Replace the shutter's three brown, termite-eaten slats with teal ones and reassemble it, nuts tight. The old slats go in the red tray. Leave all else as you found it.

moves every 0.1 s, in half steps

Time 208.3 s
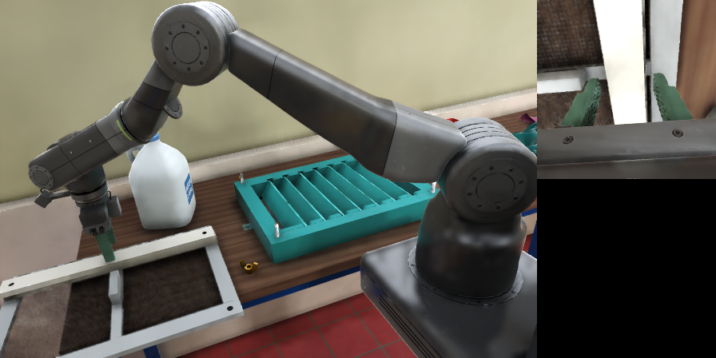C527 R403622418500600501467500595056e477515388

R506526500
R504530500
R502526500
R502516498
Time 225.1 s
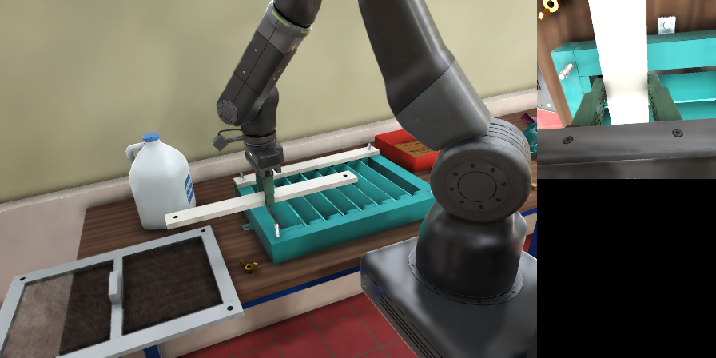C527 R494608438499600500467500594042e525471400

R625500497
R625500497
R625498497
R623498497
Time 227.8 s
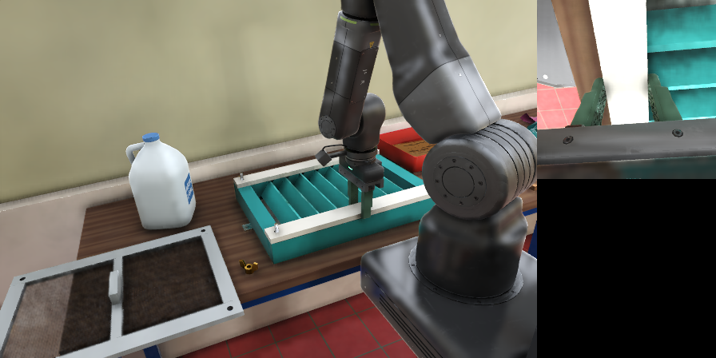C527 R544620436500600500467500594042e538472417

hold
hold
R500502500500500500513
hold
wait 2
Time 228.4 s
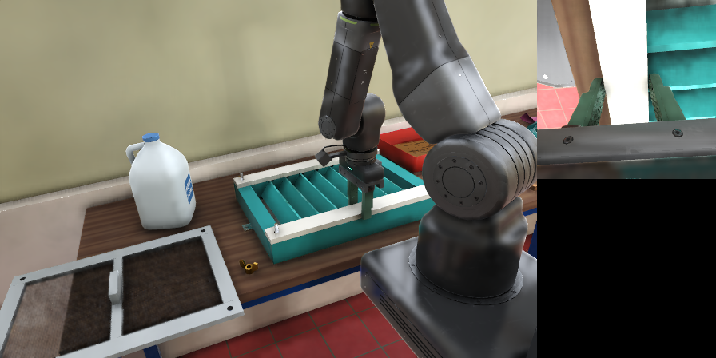C527 R544620436500600500467500594055e538472417

hold
hold
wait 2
R500484498
R498466498500502500500
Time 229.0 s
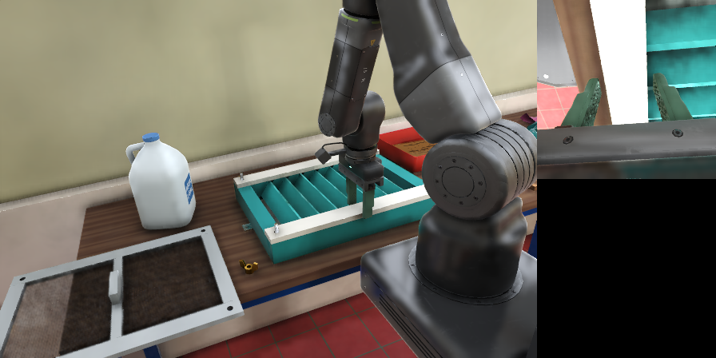C527 R544618436500600500467500595055e539471415

R484450499500512500500
R464446501500524500500
R428464503500532500500
R395488505500534500500
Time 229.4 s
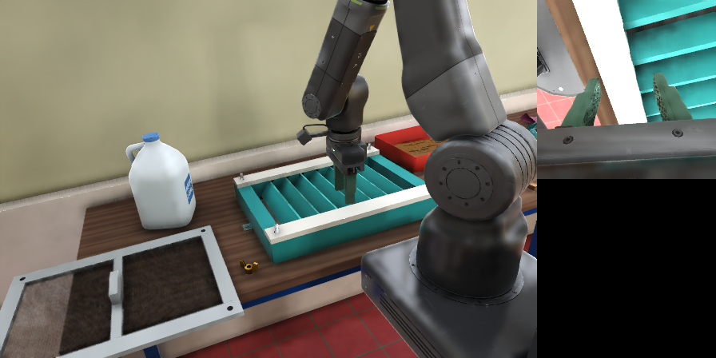C527 R532609437500600500486500599055e543465403

R377500503498536500500
R371502503500536502500
R371502505500536502500
R371502503500538500500
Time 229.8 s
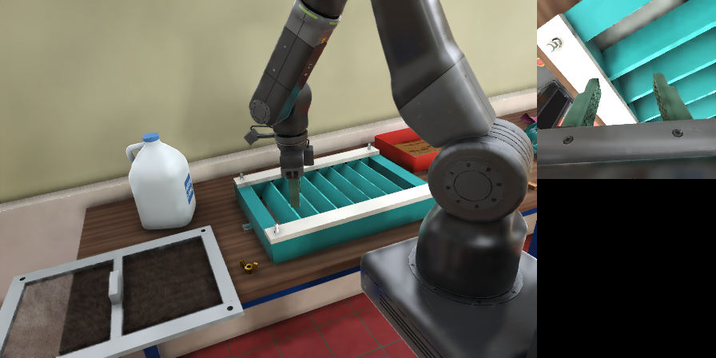C527 R504609438501600500513500599055e530468401

R372502501500538500500
R372502497500536502487
R372502489500536502500
R373502479500538502500
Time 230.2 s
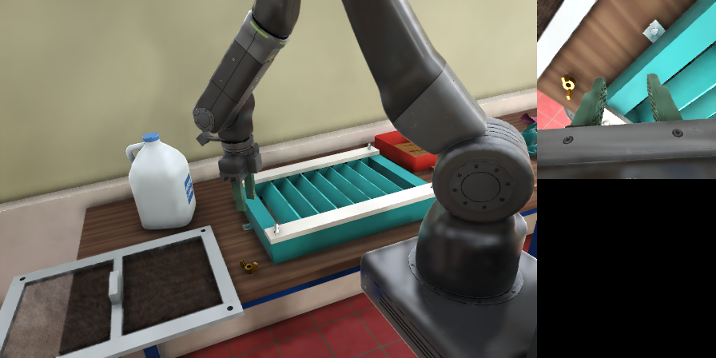C527 R476609436501600500541499591042e517475399

R376502469500538502500
R381500459500538502500
R383500454500536502500
R383500452500536502500
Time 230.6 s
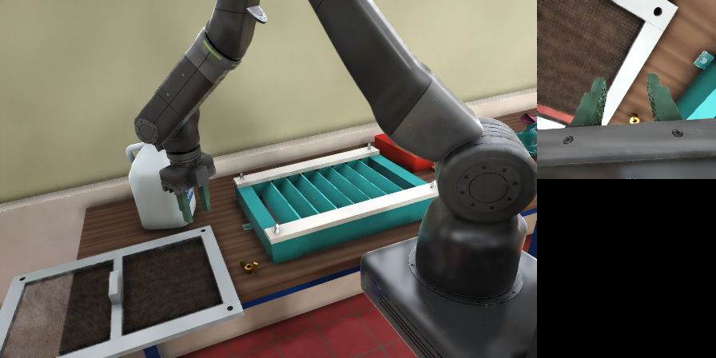C527 R449609427501600500565499576042e504482394

R381502451500538502500
R381502451500538502500
R383500452500536502500
R387502454500536502500
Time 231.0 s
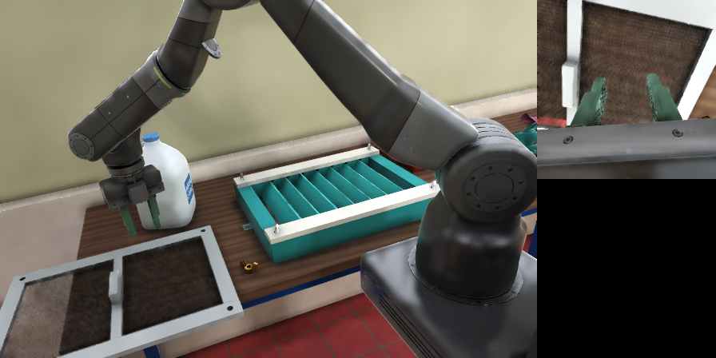C527 R423609416500600500583499555042e492493387

R399516459500536502500
R416530466498534500500
R451540478498528500500
R481544491500520502500
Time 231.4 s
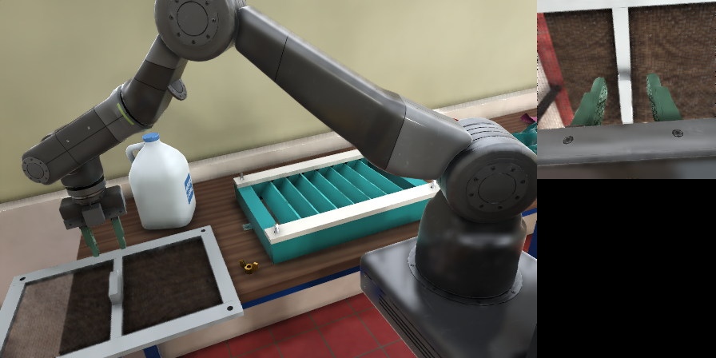C527 R407616410501600500594499534042e481506384

R496530498
R502510500500502502500
hold
hold
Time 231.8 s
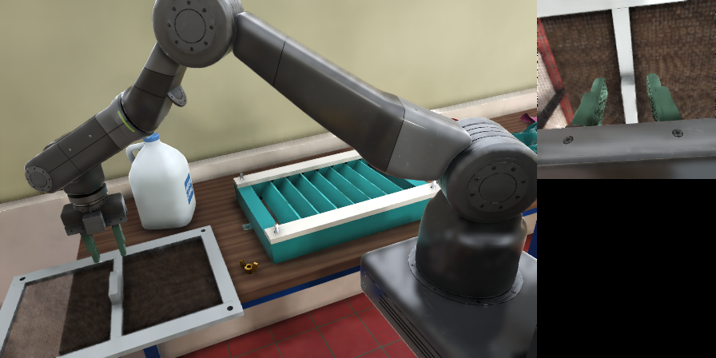C527 R407619409500600500595500532042e480508384

hold
hold
hold
R504498500
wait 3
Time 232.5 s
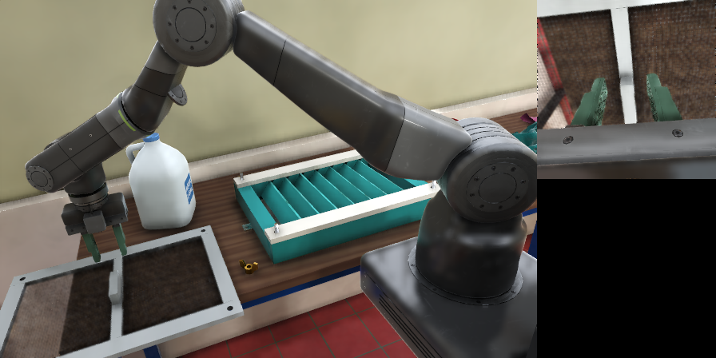C527 R407618410500600500595500532042e480508384

R510510475
R518522449
R520532439500498500500
R520538447
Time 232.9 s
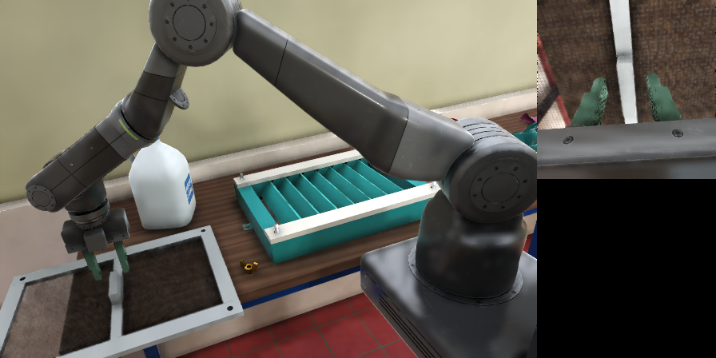C527 R411624399500600500595500533042e480507379

R512542469
R505540488
R502526498
R502508500
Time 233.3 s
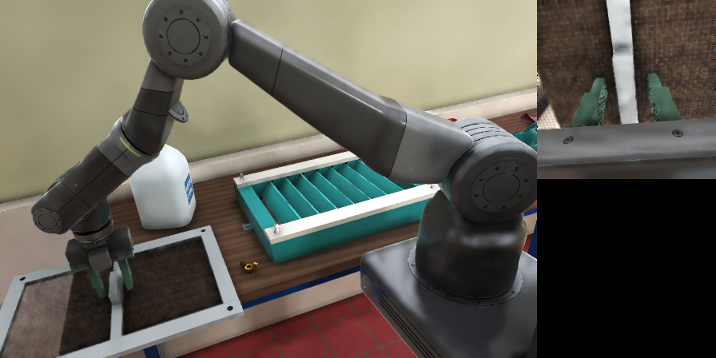C527 R412631397500600500594500533042e478510377

hold
R502500500500500500460
R502500500500500500460
R502500500500500500460
hold
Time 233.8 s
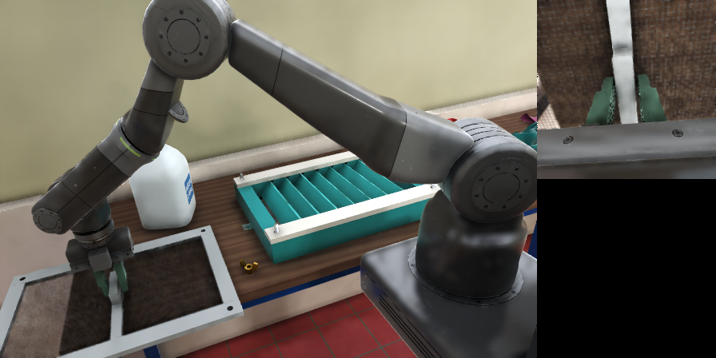C527 R412631397500600500594500533017e478511377

R502500500500500500477
hold
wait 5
R502474500
R502444500
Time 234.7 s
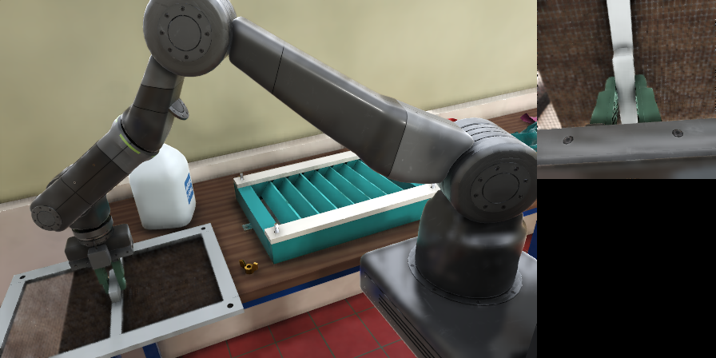C527 R412627397501600500595499533017e478510377

R500408500
R504390502
R516400505
R535428513
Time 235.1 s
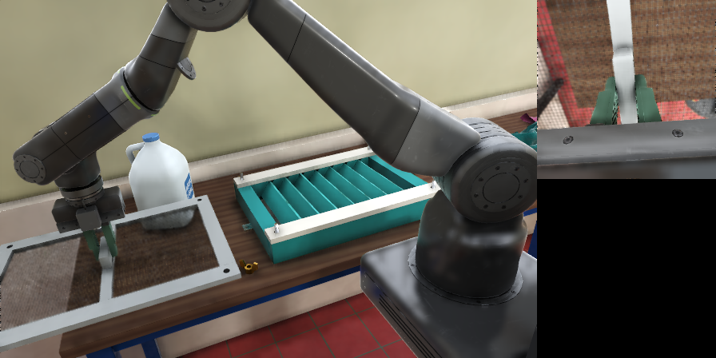C527 R414607397500600500594500533017e486498377

R567460523
R596484533
R614496538
R620496539
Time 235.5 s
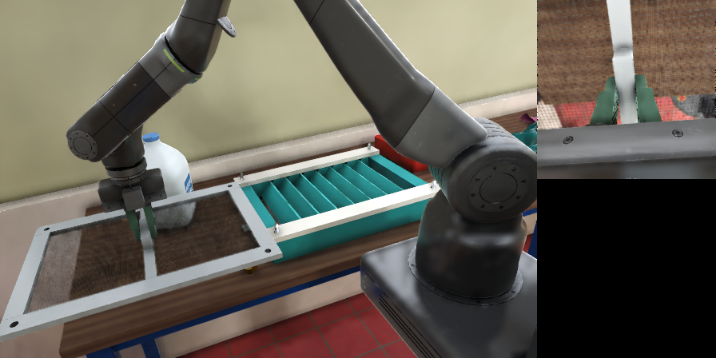C527 R435604405499600500594501533017e498485380

R620496539
R620498539
R620498539
R620496539
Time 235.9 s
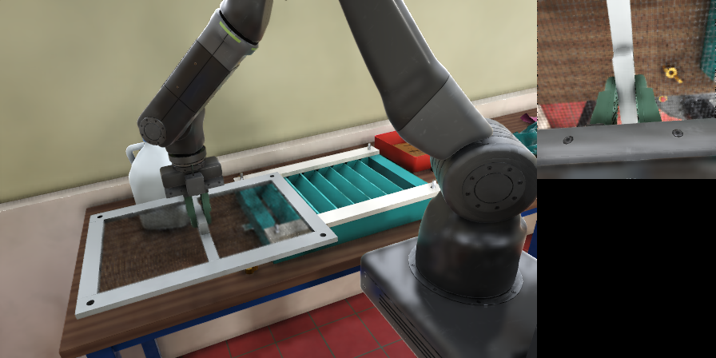C527 R461604413499600500594501533017e511475384

R620496539
R619498541
R619498541
R620498539
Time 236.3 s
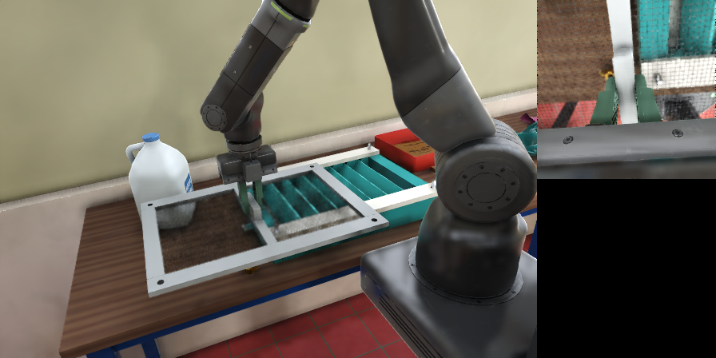C527 R487604422499600500594501533017e524468389

R620498539
R617498540
R617498542
R615498548
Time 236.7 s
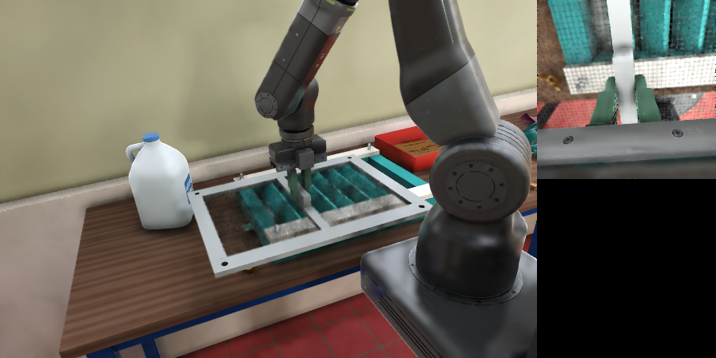C527 R513604431499600500594501533017e536464394

R604498566
R586498584
R561500603
R540500615
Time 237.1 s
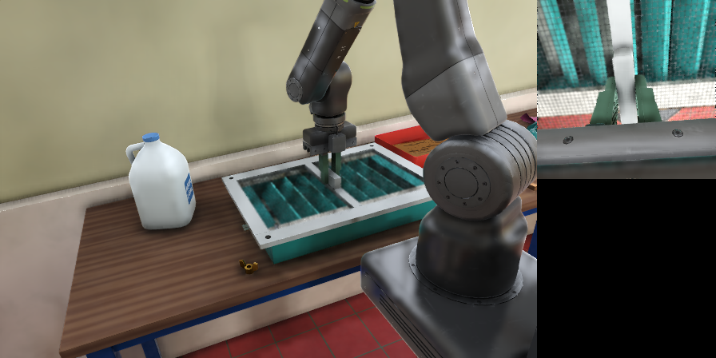C527 R530604450500600499594500533017e544465404

R524500616
R515500603
R507512571
R503522538
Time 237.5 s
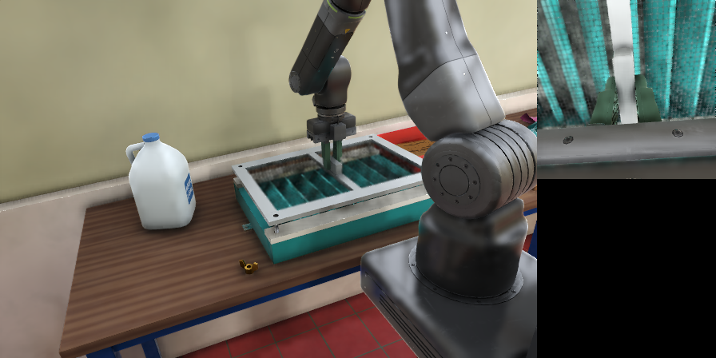C527 R533606468500600499594500533017e544470417

R499516516
R500504506
hold
R500498500
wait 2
R498498498
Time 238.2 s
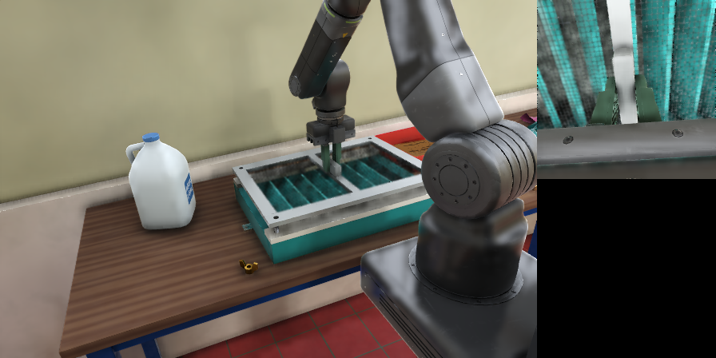C527 R533608469500600500594500533017e543472420

hold
hold
hold
R500502500
R500506500
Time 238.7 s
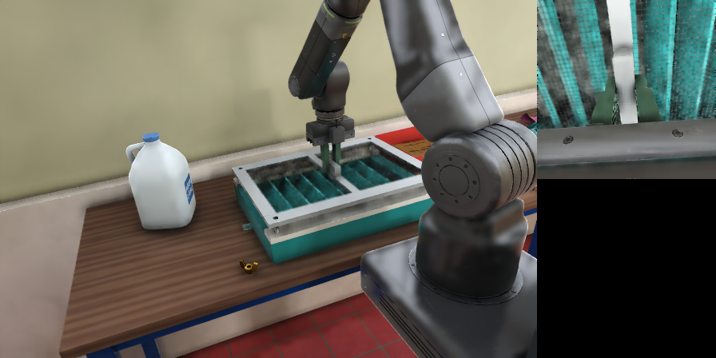C527 R533608469500600500594500533017e543472420

R500512500
R500518498
R500520498
R500518498
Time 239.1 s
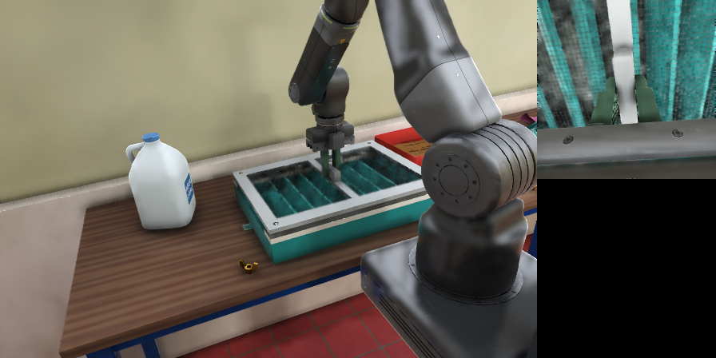C527 R532612469500600500594500533017e541474423

R502512498
R502506500
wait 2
R500502498500500500535
hold
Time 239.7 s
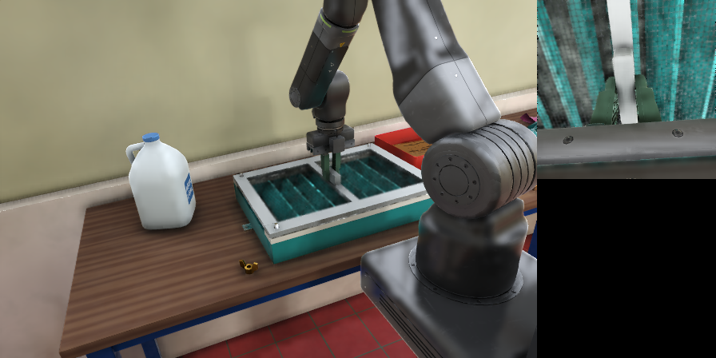C527 R533614469500600500594500533017e540475424

hold
hold
hold
hold
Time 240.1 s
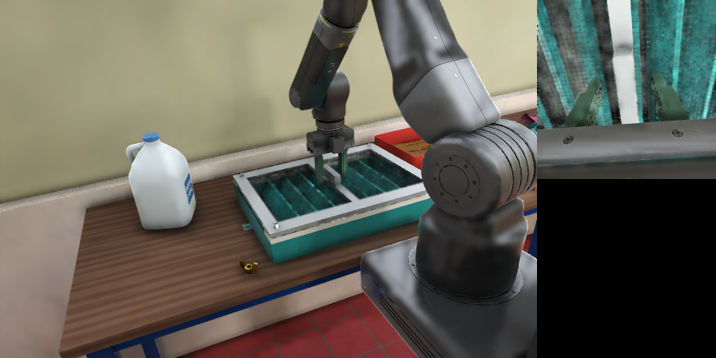C527 R533614469500600500594500533052e540475425

hold
hold
R500472500
R498446498
R491452487500494500500
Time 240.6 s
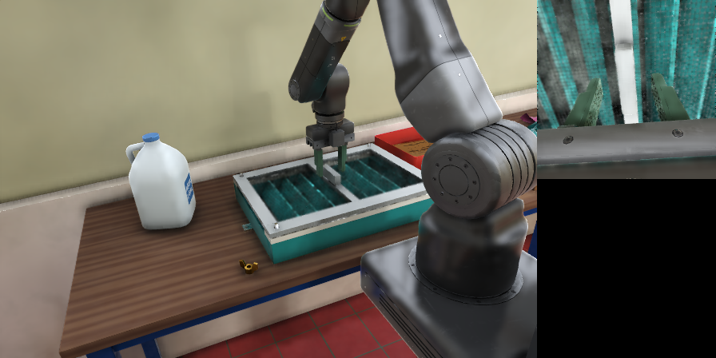C527 R532608469500600500594500533052e543472420

R478474472500486500500
R456490449500478500500
R435498427500474500500
R424500414500470500500
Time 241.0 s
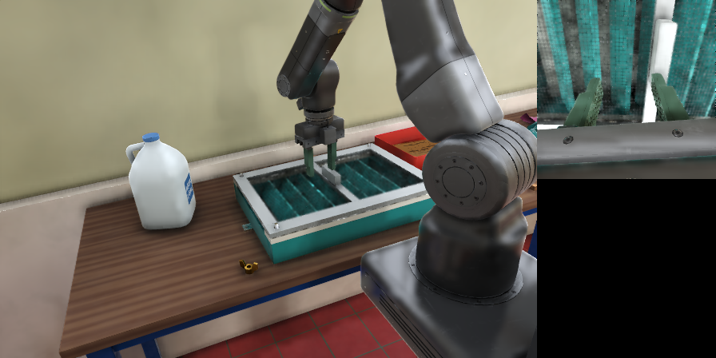C527 R523605459500600500589500546052e540469411

R420500408500466500500
R419500406500466502500
R419502406500466502500
R419502406498466500500
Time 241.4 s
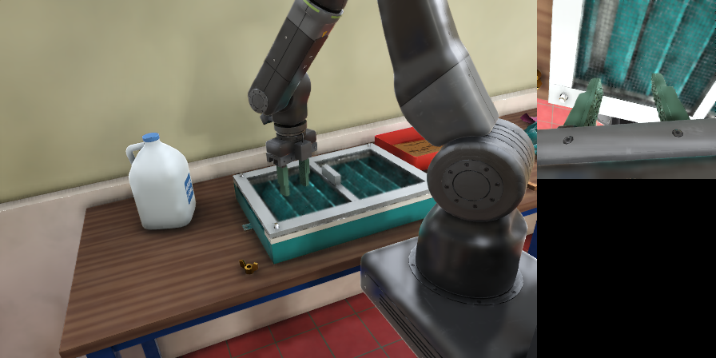C527 R505605439500600501574499567052e533467399

R418502406498466500500
R418502406498468502500
R420502408500468502500
R430512419500468502500
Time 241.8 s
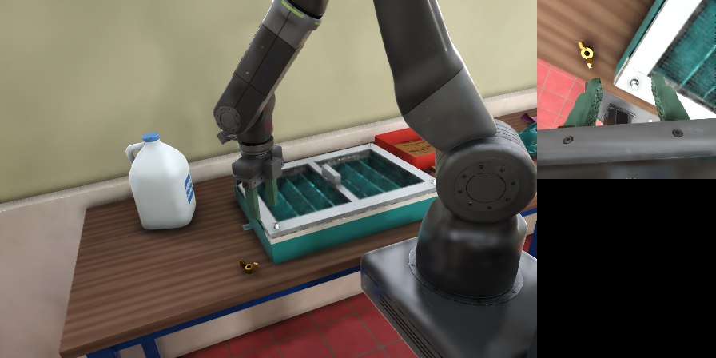C527 R488605418500600501555499584052e525468387

R443528434498468500500
R465560461498470500500
R483584485498472502500
R496580496498478502500
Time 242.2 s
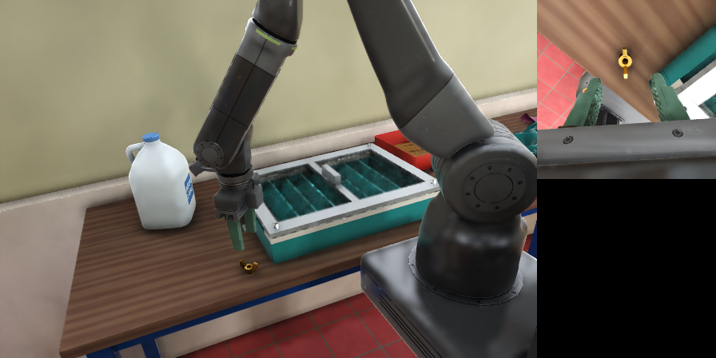C527 R479617409500600500534500594052e512475385

R500556500500484500500
R502528500
R502510500500498502500
hold
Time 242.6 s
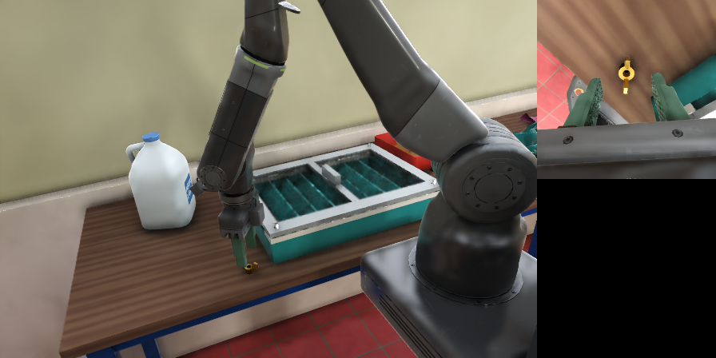C527 R479624408500600500527500596052e505480386

hold
R500520500500502500500
R502540500500504500500
R502546500
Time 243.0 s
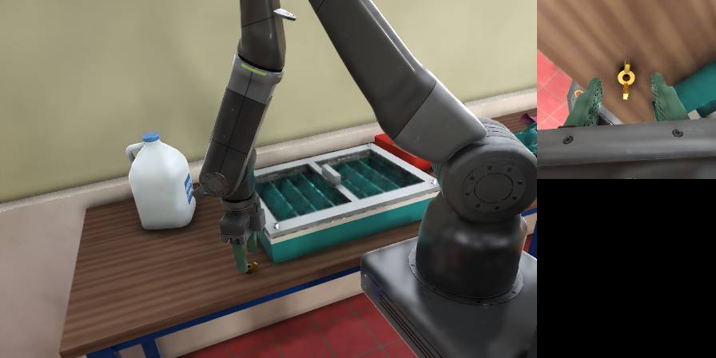C527 R479629409500600500529500596052e502483387

R502540500
R500524500
hold
hold
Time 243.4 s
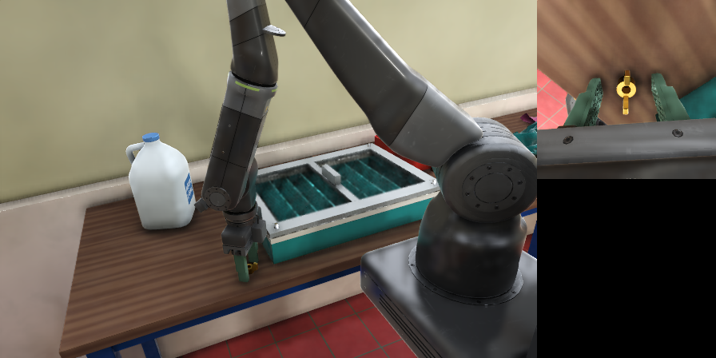C527 R479634409500600500529500596052e497487388

R502500500500500500460
R502500500500500500460
R502500500500500500460
R502500500500500500460
R500500500500500500472
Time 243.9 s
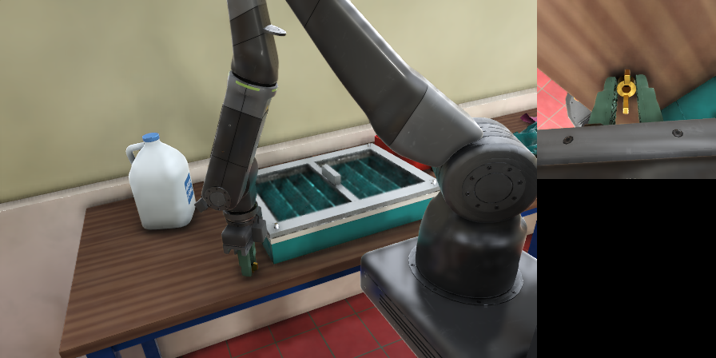C527 R479634409500600500529500596018e497487388

hold
hold
hold
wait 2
R502478500500482500500
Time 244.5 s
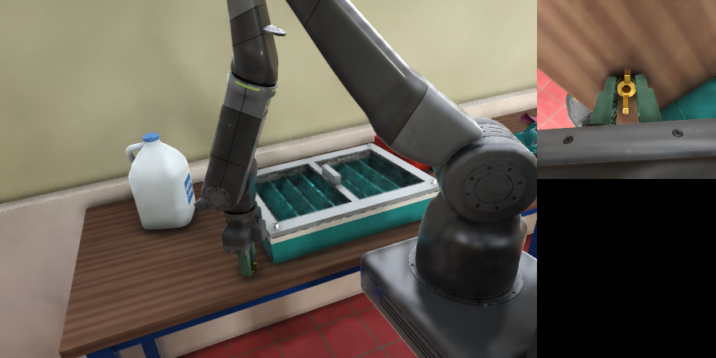C527 R479633409500600500527500596018e497487388

R502450500500460500500
R502430500500432500500
R502422500500408500500
R504422500500398500500
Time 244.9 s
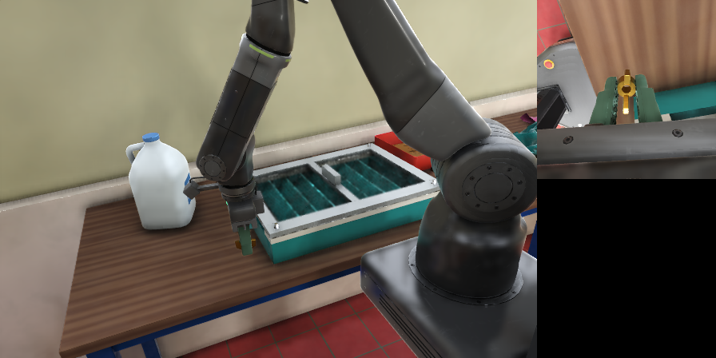C527 R479618409500600500471500596018e509477385

R510430505500396500500
R527450518500394500500
R546474531500394500500
R559490540500396500500
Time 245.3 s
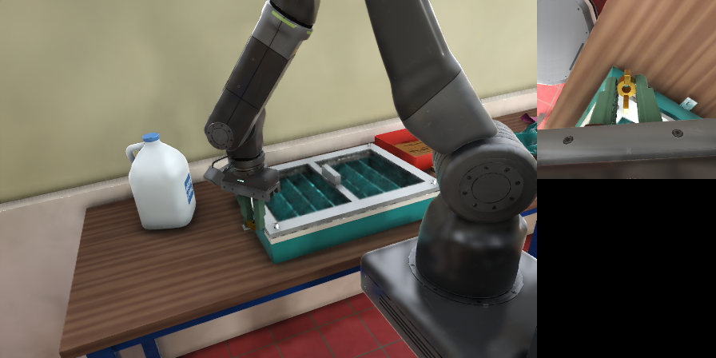C527 R487608413500600499411500546018e521469386

R563500543502400500500
R548512531502416500500
R529518518500436498500
R513514509500464498500
